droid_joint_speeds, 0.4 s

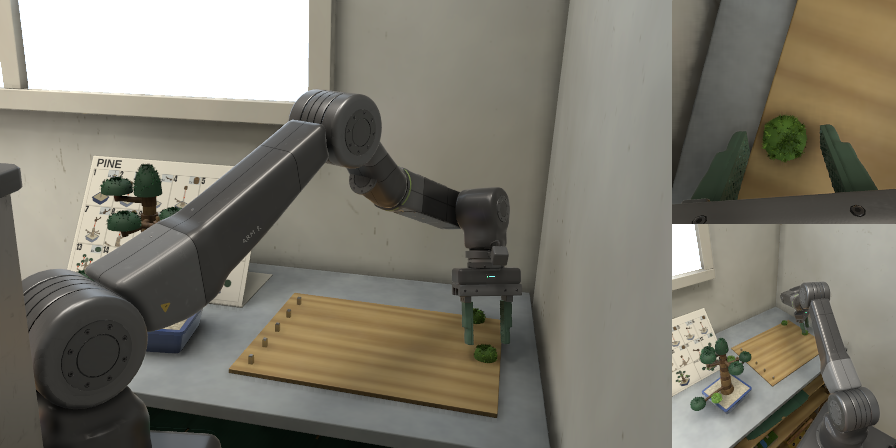R joints 40 72 40 -14 81 -46, 498 -520 48, -32 -5 -94, -18 98 1, 54. Torso joints 465. Base. Camera -518 -308 555, 95 5 -29, 6 -100 2

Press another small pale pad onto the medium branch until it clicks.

[0.00, 0.05, 0.01, 0.00, -0.06, 0.02, 0.50, 0.000, 0.000, 0.000, 0.000]
